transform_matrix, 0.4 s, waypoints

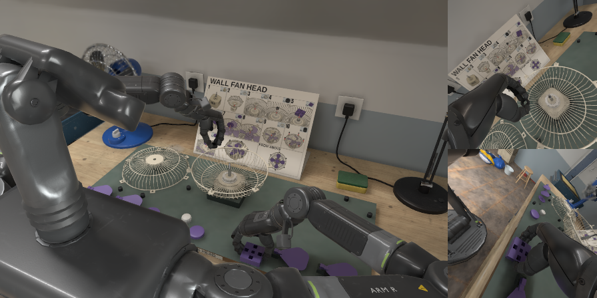R 339 -149 37, 0 0 -100, -1 100 0, 48, tips 15 15 125, 23 78 125, 6 78 125, -10 43 56, -22 42 51. L 559 60 189, -5 -13 -99, -94 34 0, 14, tips 15 -32 124, 23 -59 125, 6 -61 125, -10 -43 56, -22 -41 51. Base. Camera -187 -304 714, 76 34 -55, 40 -92 -1
right matrix: -1.000 -0.013 -0.004 0.339 -0.013 1.000 -0.002 -0.149 0.004 -0.002 -1.000 0.037; gripper: 0.048; thumb: 0.015 0.015 0.125; index: 0.023 0.078 0.125; middle: 0.006 0.078 0.125; ring: -0.010 0.043 0.056; little: -0.022 0.042 0.051
left matrix: -0.334 -0.941 -0.045 0.559 -0.932 0.337 -0.133 0.060 0.141 -0.002 -0.990 0.189; gripper: 0.014; thumb: 0.015 -0.032 0.124; index: 0.023 -0.059 0.125; middle: 0.006 -0.061 0.125; ring: -0.010 -0.043 0.056; little: -0.022 -0.041 0.051
base: 0.000 0.000 0.000

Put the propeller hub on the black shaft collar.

right matrix: -1.000 -0.013 -0.004 0.339 -0.013 1.000 -0.001 -0.150 0.004 -0.001 -1.000 0.037; gripper: 0.033; thumb: 0.016 0.027 0.123; index: 0.023 0.072 0.125; middle: 0.006 0.072 0.123; ring: -0.010 0.043 0.055; little: -0.021 0.041 0.052
left matrix: -0.335 -0.941 -0.044 0.544 -0.932 0.338 -0.134 0.002 0.142 -0.004 -0.990 0.167; gripper: 0.001; thumb: 0.016 -0.043 0.121; index: 0.023 -0.054 0.123; middle: 0.006 -0.056 0.123; little: -0.021 -0.041 0.052
base: 0.000 0.000 -0.001
